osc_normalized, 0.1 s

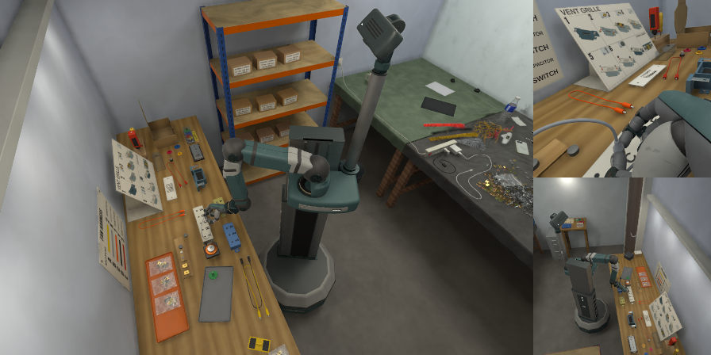R 97 -518 77, 54 -54 -65, -72 -70 -1, 2, tips 18 34 106, 19 57 108, 6 45 63. Base. Camera 866 -132 1311, -66 -6 -75, -9 100 0

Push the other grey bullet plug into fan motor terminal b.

[0.030, -0.021, -0.009, 0.000, 0.000, 0.012, 0.99, 0.000, 0.000, 0.000, 0.000, 0.000, 0.000, 0.000, 0.000, 0.000, 0.000, 0.000, 0.000]
